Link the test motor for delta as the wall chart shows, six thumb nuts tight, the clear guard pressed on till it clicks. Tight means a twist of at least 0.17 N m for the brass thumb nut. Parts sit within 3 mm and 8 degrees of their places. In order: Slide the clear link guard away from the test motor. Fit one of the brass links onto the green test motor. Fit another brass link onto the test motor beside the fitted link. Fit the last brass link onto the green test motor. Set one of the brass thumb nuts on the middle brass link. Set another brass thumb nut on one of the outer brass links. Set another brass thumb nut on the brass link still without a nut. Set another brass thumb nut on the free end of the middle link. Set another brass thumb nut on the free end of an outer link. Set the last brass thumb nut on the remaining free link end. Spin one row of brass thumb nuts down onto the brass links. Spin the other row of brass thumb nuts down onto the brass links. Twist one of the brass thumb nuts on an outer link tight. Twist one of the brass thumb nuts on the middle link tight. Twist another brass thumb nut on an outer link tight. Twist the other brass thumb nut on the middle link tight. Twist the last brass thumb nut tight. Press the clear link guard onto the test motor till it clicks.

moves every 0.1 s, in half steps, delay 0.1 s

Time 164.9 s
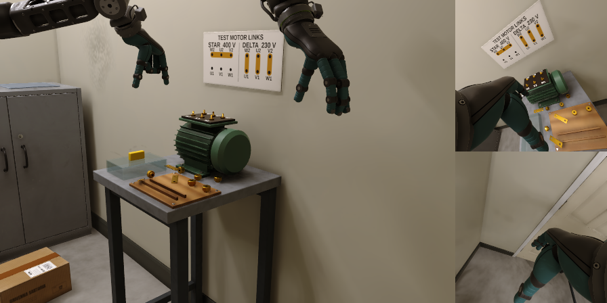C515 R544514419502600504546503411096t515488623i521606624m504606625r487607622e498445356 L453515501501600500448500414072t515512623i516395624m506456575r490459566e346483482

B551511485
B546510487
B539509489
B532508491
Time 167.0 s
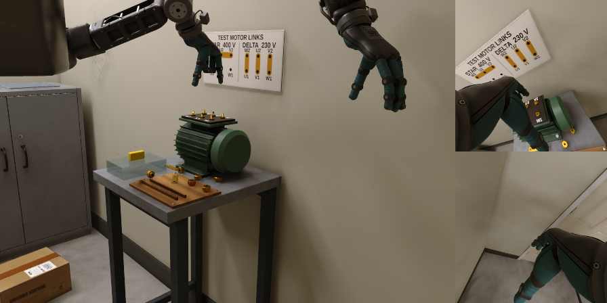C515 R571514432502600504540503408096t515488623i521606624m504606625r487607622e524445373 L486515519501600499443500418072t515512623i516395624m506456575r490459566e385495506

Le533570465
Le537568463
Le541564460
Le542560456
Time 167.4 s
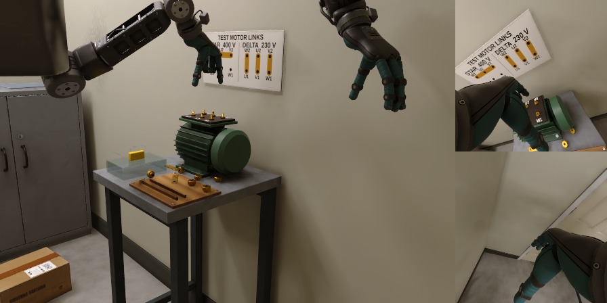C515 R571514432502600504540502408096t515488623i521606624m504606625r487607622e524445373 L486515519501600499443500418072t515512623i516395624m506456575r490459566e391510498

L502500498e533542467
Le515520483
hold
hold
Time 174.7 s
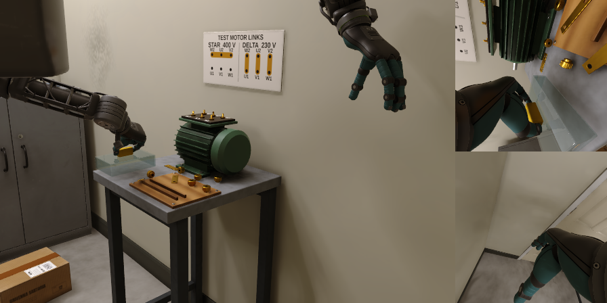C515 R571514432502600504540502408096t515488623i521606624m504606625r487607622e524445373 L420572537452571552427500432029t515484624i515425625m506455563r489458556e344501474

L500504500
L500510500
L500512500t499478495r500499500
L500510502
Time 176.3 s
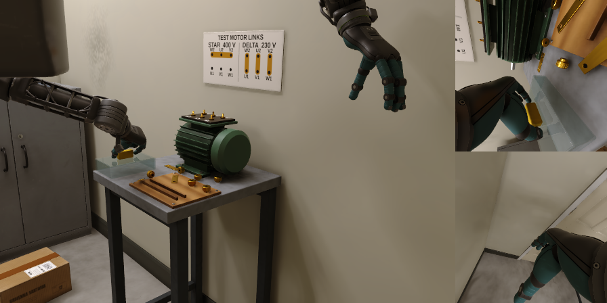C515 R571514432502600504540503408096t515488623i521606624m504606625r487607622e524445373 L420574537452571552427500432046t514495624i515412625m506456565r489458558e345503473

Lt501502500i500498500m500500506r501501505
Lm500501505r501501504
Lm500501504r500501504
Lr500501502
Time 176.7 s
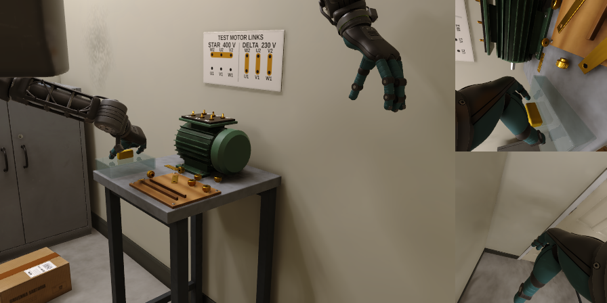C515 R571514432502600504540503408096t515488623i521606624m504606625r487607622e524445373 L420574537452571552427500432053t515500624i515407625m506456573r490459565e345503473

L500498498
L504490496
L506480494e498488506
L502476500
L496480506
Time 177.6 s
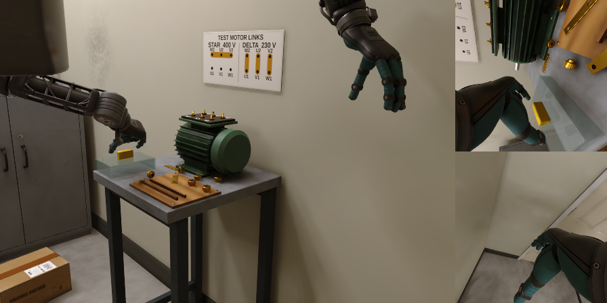C515 R571514432502600504540502408096t515488623i521606624m504606625r487607622e524445373 L420569537452571552427500432053t515500624i515407625m506457574r490460566e343500474

Lt500499500
L500500500t516490502i501491498m500500506r500500502
Lt543468496i504475492m499490531r500501516
Lt556442479i507465484m497447551r497475547
Lt539424460i509462476m498403529r493424547
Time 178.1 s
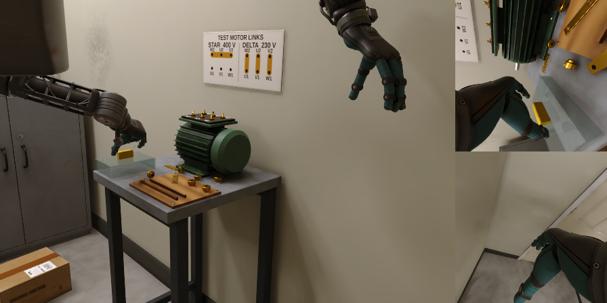C515 R571514432502600504540502408096t515488623i521606624m504606625r487607622e524445373 L420569537452571552427500432048t533490626i516397623m506457584r490461570e344500474

Lt504417449i508474480m500402495r493402518
Lt496442459r495419484
Lt482475484m501487491r499470485
Lt494498501i497509509m500507506r500493494
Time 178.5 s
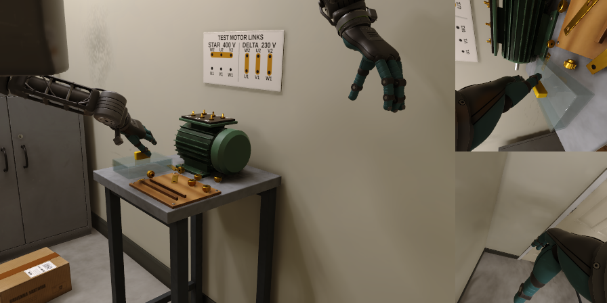C515 R572514431502600503540502408096t515488623i521606624m504606625r487607622e524445373 L420570536452571552426500432032t566403577i526359599m504352608r483368609e343500474

Lt495513510i491539526m499546521r501519512
Lt489527513i490572528m500588501r504569512
Lt478540508i495580515m502591464r507594479
Lt468545495m502557453r506574454
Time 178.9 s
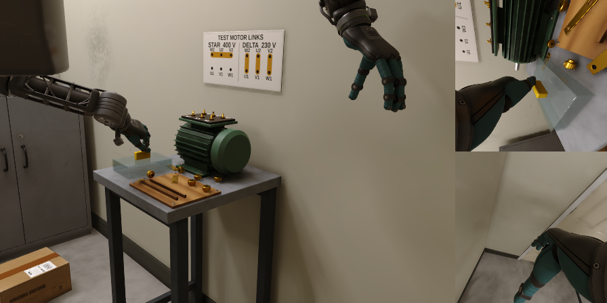C515 R571514432502600504540502408096t515488623i521606624m504606625r487607622e524445373 L420569537452571552427500432000t554410586i517395624m504399626r484386617e344500474

Lt476532493i501523497r504531453
Lt485516495r501505477
Lt496505498m500501494r500500492
L502500502t497503498i500503499r500500497
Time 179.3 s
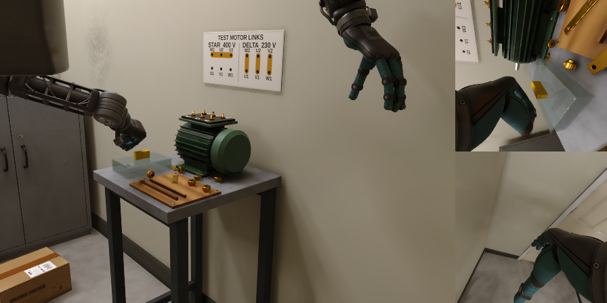C515 R571514432502600504540502408096t515488623i521606624m504606625r487607622e524445373 L420569537452571552427500432000t524452582i517448626m506456579r490460569e343500474

L510496504498496498500t498503499
L522492507496492494500
L530490511493484486500i500502500
L533490515491478480500i500502500
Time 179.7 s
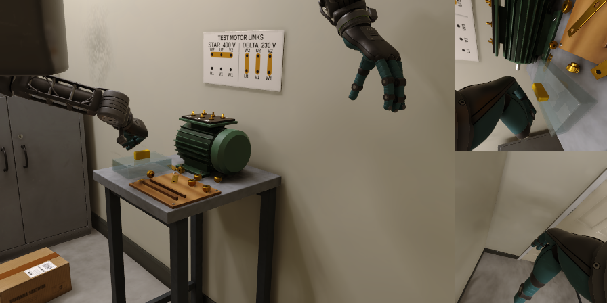C515 R571514432502600504540502408096t515488623i521606624m504606625r487607622e524445373 L422569537452572550429500430000t521455580i517450625m506457575r490460566e345501475

L533490513491474478500
L531490513491472476500e530534505
L531492513491472476500
L529492515493472474500
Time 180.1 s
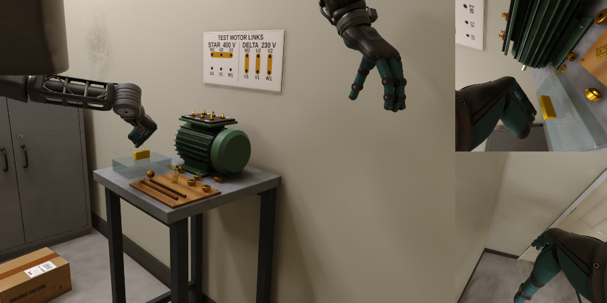C515 R571514432502600504540502408096t515488623i521606624m504606625r487607622e524445373 L429567540456582536443506418000t521456581i517453624m506457575r490460566e351509476

L527494513495472474500
L524498511497472474500
L526500509499472474500
L526502511499472474500
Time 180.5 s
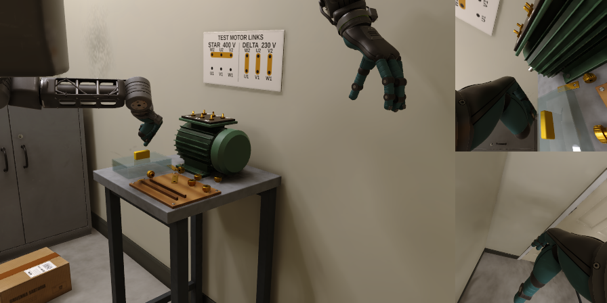C515 R571514432502600504540502408096t515488623i521606624m504606625r487607622e524445373 L435566542466591524463511408000t521456581i517453624m506457575r490460566e358517474

L526502511501474474500
L526504511503474472500
L526508509505474472500
L526510509507474474500e531528483
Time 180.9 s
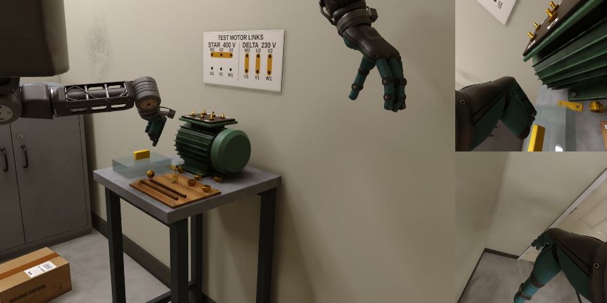C515 R571514432502600504540502408096t515488623i521606624m504606625r487607622e524445373 L441567544481596519485517402000t521456581i517453624m506457575r490460566e365524470

L526516511507474474500
L524520511509474476500
L520526507509476478500
L514528505509482482500
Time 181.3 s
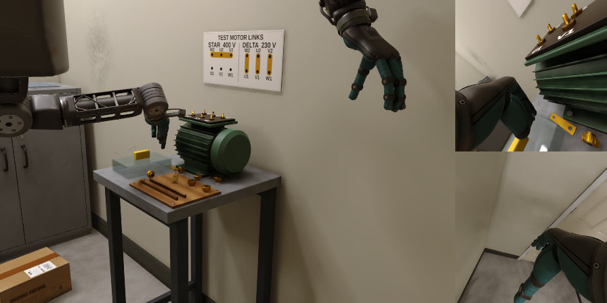C515 R571514432502600504540502408096t515488623i521606624m504606625r487607622e524445373 L447570547495597522508522403000t521456581i517453624m506457575r490460566e372531466

L508526506508488488500
L502520504504492492500
L502512502502496496500
L500504502
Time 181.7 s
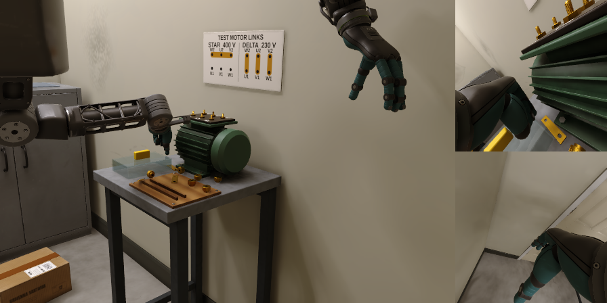C515 R571514432502600504540502408096t515488623i521606624m504606625r487607622e524445373 L450576548503596527521526406000t521456581i517453624m506457575r490460566e376534462

L500502502
hold
hold
hold
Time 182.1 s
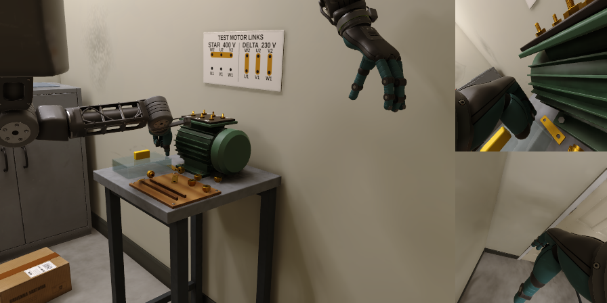C515 R571514432502600504540503408096t515488623i521606624m504606625r487607622e524445373 L450576548503596527521526406000t521456581i517453624m506457575r490460566e377534462

L498484496500502496500
L498468494500502492500
L496456490499504484500e472490493
L495452484499506476500e461488483
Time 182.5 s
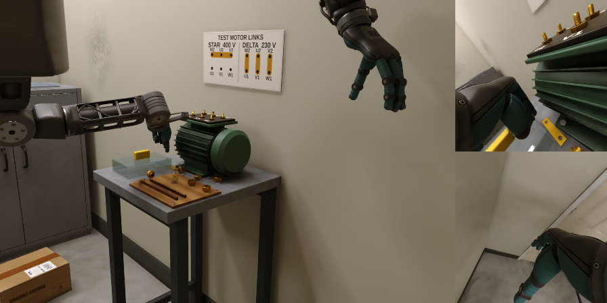C515 R571514432502600504540503408096t515488623i521606624m504606625r487607622e524445373 L450572547507596527521525406000t521456581i517453624m506457575r490460566e375534461

L495454476499506470500e459490472
L499462468499506470500
L507480464499506474500
L513500463499504478500
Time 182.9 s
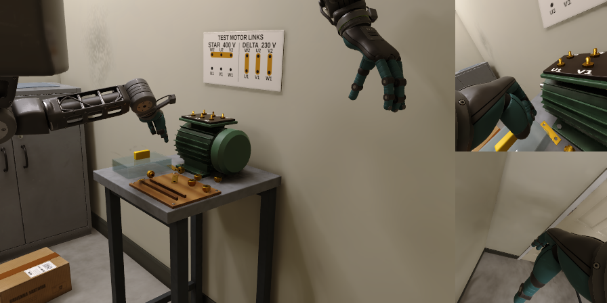C515 R571514432502600504540503408096t515488623i521606624m504606625r487607622e524445373 L450563542528592526522520404000t521456581i517453624m506457575r490460566e367532456

L513514475499504484500
L511518486500502490500
L506514496
hold
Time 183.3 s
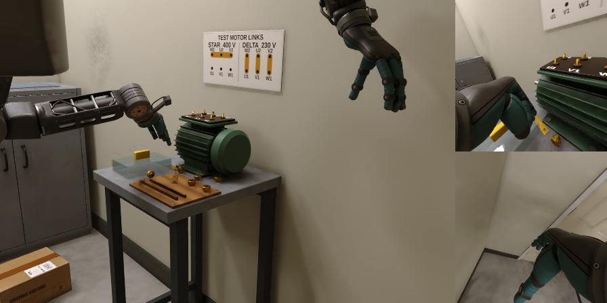C515 R571514432502600504540503408096t515488623i521606624m504606625r487607622e524445373 L453565537538589525522517404000t521456581i517453624m506457575r490460566e365533449

hold
hold
L500500500
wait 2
L490494492
L481490483
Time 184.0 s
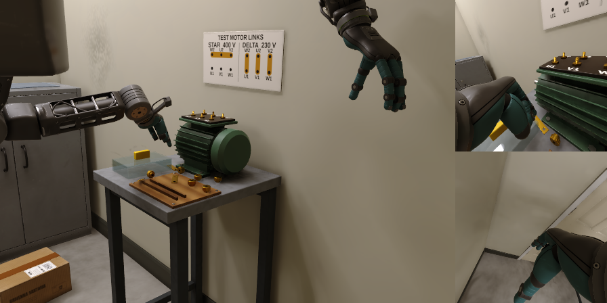C515 R571514432502600504540502408096t515488623i521606624m504606625r487607622e524445373 L453565537538589525522517404000t521456581i517453624m506457575r490460566e365533449

L477494479
L481500481e477490485
L488502490
L496500498
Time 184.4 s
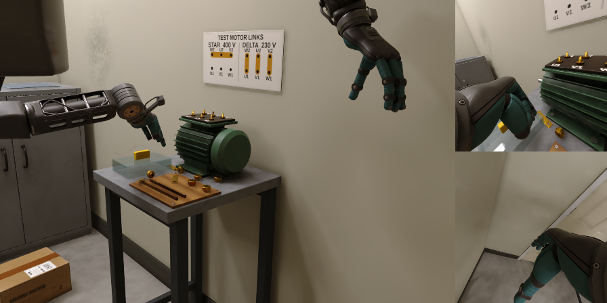C515 R571514432502600504540503408096t515488623i521606624m504606625r487607622e524445373 L449564533538589525522517404000t521456581i517453624m506457575r490460566e361531445

hold
hold
hold
Lt500500507i499490503
Lt498507528i497472505
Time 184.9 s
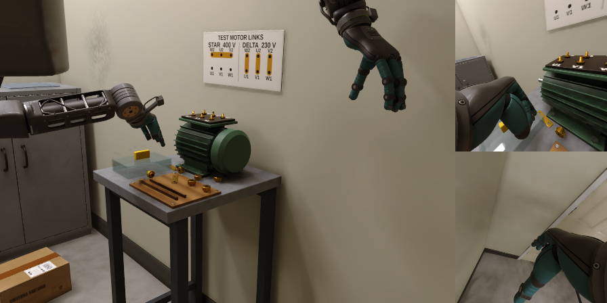C515 R571514432502600504540502408096t515488623i521606624m504606625r487607622e524445373 L448564533538589525522517404000t521456581i517453624m506457575r490460566e361531445

Lt496531542i497455502
Lt494553534i499453497
Lt496549516i501467495
Lt498528501i501484496
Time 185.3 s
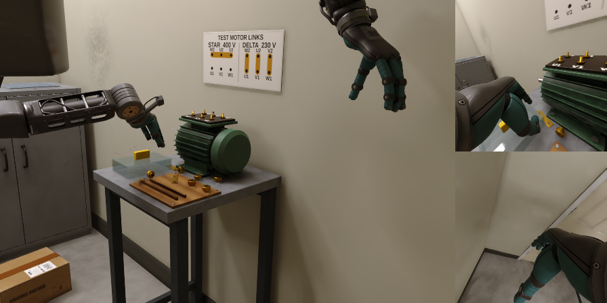C515 R571514432502600504540502408096t515488623i521606624m504606625r487607622e524445373 L448564533538589525522517404034t517482623i514410628m506457575r490460566e361531445

Lt499511498
Lt500504499
L500498498t500493501i500506502
L496492498498506506500t500491501i500511501
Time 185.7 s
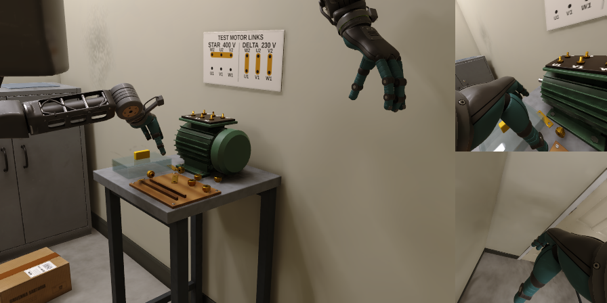C515 R571514432502600504540503408096t515488623i521606624m504606625r487607622e524445373 L448564533538589525522518404071t515512623i515395624m506457575r490460566e361531445

L492486498495512514500i500512501
L488482500493520528500t500495500i500504500
L488480500492530542500t500495500i500502500
L490482498492538552500t500494501i500506501m500500499r500500499
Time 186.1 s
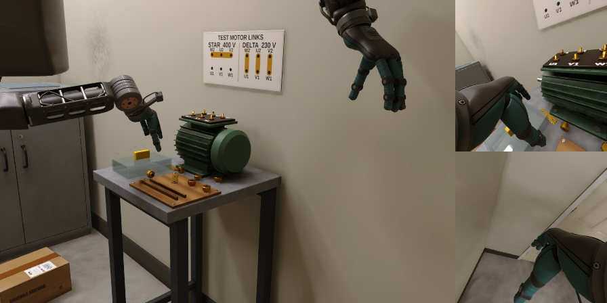C515 R571514432502600504540503408096t515488623i521606624m504606625r487607622e524445373 L446562532526595518508516402055t515501624i515406625m506457575r490460566e358528451

L490484498494542556500t500498500i500502500r500500499e484442595
L488490498500544558500t500492500i500507500m500500499e489438590
L488494498506544558500t500502500i500498500e495440580
L486500497512544556500t500502500i500498500r500500501e497442566
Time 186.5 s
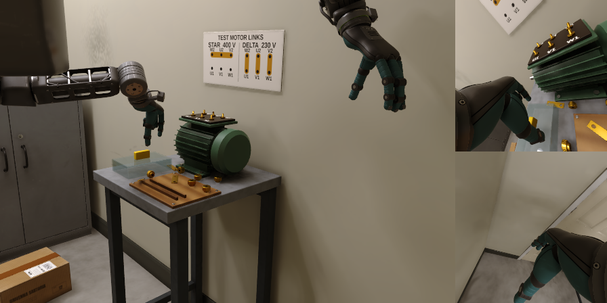C515 R571514432502600504540503408096t515488623i521606624m504606625r487607622e524445373 L443559532490599513472510404046t515495625i515412626m506457574r490460565e354516470

L486502497516544555500m500500501
L486508499520544551500
L486512501524542545500
L486514501521538537500
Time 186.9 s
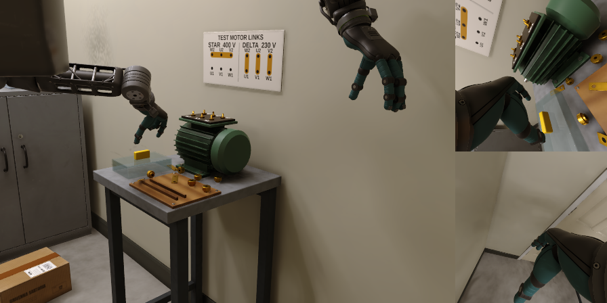C515 R571514432502600504540503408096t515488623i521606624m504606625r487607622e524445373 L439559532461585534440504420051t515498625i515408626m506457575r490460566e354505483

L488514500519530529500
L492514502515520519500
L494512502508512510500e502486510
L498508500504506504500
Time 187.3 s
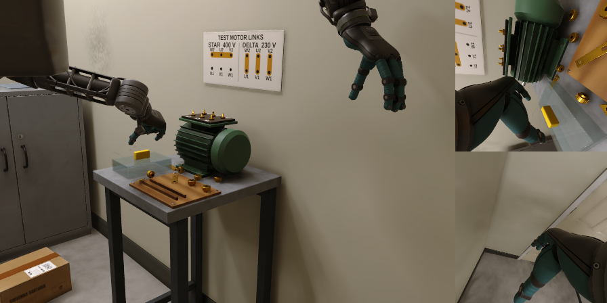C515 R571514432502600504540502408096t515488623i521606624m504606625r487607622e524445373 L436562533454572552425500434051t515498625i515408626m506457575r490460566e353498487

hold
L500502500
hold
hold
hold
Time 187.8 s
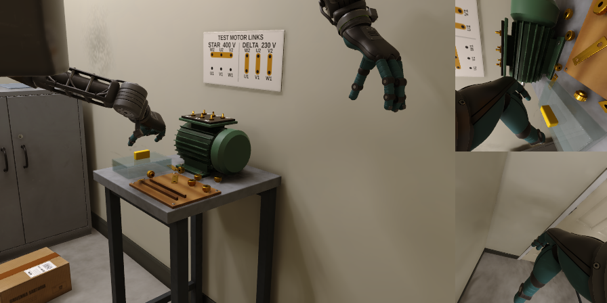C515 R571514432502600504540502408096t515488623i521606624m504606625r487607622e524445373 L436563533454570554424500435051t515498625i515408626m506457575r490460566e354497488

L494522506
L490544512
L487550515500498500500
L488542512
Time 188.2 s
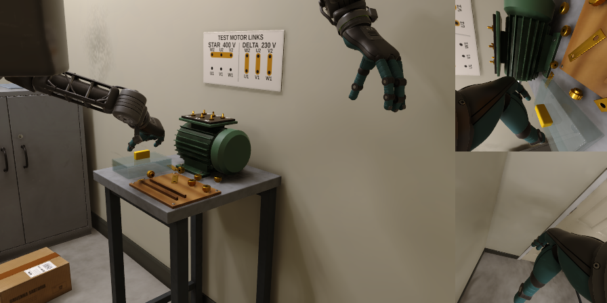C515 R571514432502600504540502408096t515488623i521606624m504606625r487607622e524445373 L434569535454571554424500435051t515498625i515408626m506457575r490460566e354499487

L492530510
L496516506
L498506502
hold
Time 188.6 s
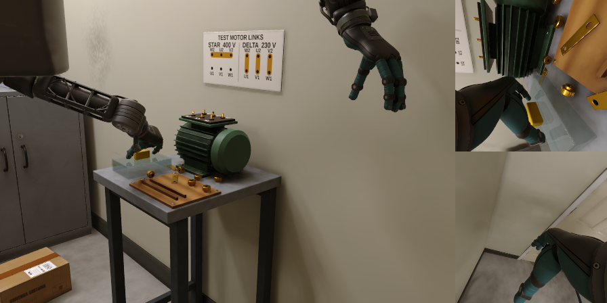C515 R571514432502600504540502408096t515488623i521606624m504606625r487607622e524445373 L433574536454571553425500434051t515498625i515408626m506457575r490460566e354501485

hold
L500500500t500497500i500503500
hold
Lt500497500
Lt500497500i500503500
Lt500497500
Lt500497500i500503500
Lt500497500i500503500
Lt500497500
Lt500497500i500503500
Lt500497500i500503500
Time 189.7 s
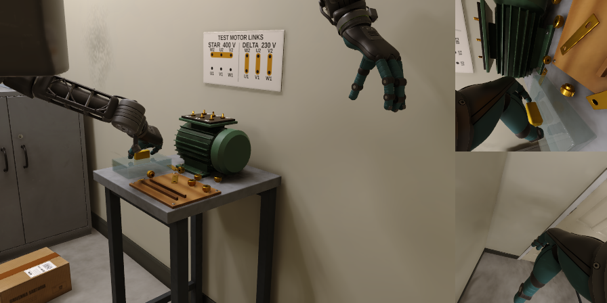C515 R571514432502600504540503408096t515488623i521606624m504606625r487607622e524445373 L433574536454571553425500434040t515491625i515416626m506457575r490460566e354501485

Lt500497500i500504500
Lt500497500i500504500
Lt500497500i500504500
Lt500497500i500505500
Lt500497500i500505500
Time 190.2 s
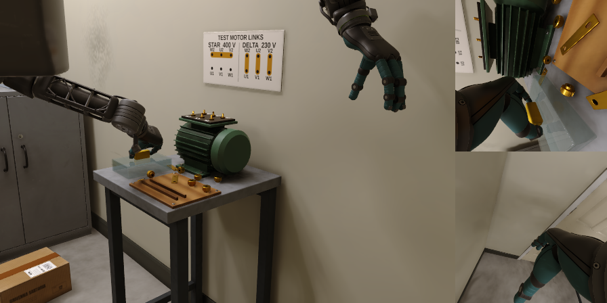C515 R571514432502600504540503408096t515488623i521606624m504606625r487607622e524445373 L433574536454571553425500434034t515487625i516421626m506457575r490460566e354501485

Lt500496500i500502500
Lt500499500i500502500
Lt500491499i500510498m500500498r500500498
Lt501483497i501518496m500500497r500500497
Lt501478496i502523495m500500497
Lm500500497r500500497
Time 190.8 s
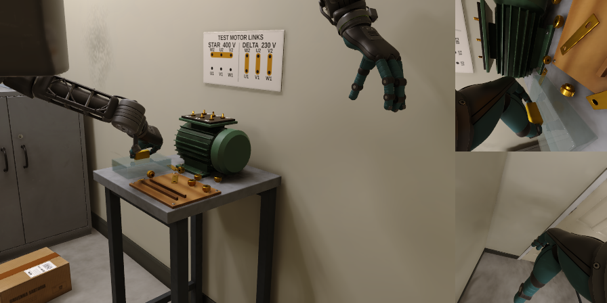C515 R571514432502600504540502408096t515488623i521606624m504606625r487607622e524445373 L433574536454571553425500434029t515485625i515425625m506457573r490460565e354501485

L498494500t502477495i503523494m500500497r500500497
L496488500m500500497e496484508
L488484500m500500497r500500497
L478484501500498500500
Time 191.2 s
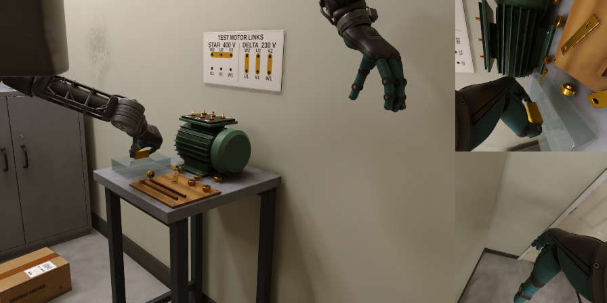C515 R571514432502600504540502408096t515488623i521606624m504606625r487607622e524445373 L432573536454571553425500434028t515484624i515425625m506457569r490460561e354500486

L460490500i502522495m501500497r500499497
L450496500500496500500
L452502502m500500497r500499498
L466506501500498500500
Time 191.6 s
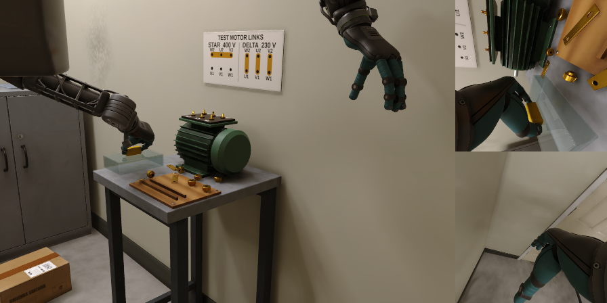C515 R571514432502600504540503408096t515488623i521606624m504606625r487607622e524445373 L425571536453571553426500433028t516484624i515425625m507457566r490459558e349495484

L482504499
L494502500t501478495m500499499r500499499
hold
hold
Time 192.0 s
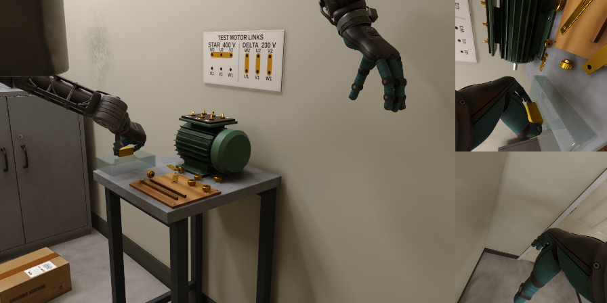C515 R571514432502600504540503408096t515488623i521606624m504606625r487607622e524445373 L420572536452571552426500432028t516484624i515425625m506456564r490458557e346494482

hold
L498506500
L500510500
L500512500t500478496m500499499r500499499
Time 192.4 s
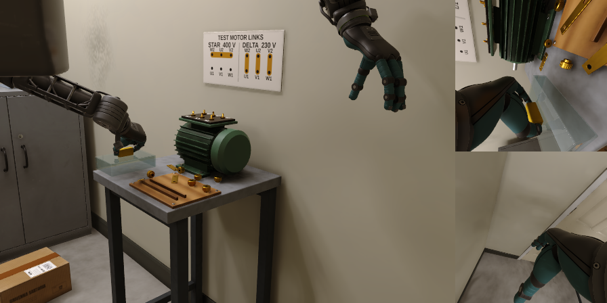C515 R571514432502600504540502408096t515488623i521606624m504606625r487607622e524445373 L420572537452571552426500432029t516484624i515425625m506456563r490458556e346494482

L500510500
hold
Le504496506
hold
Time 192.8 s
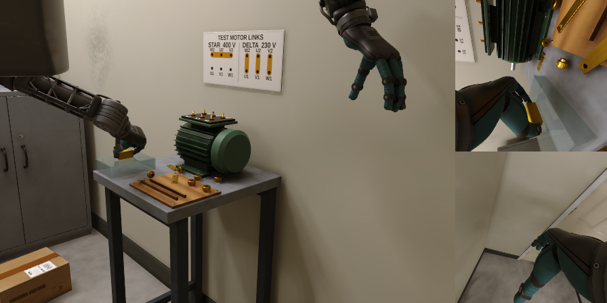C515 R571514432502600504540502408096t515488623i521606624m504606625r487607622e524445373 L420574537452571552426500432029t514484624i515425625m506455563r490457555e346495481

hold
L500502500t501483497i503517496
Lt500494499i501506499
Lt500501500i500499500
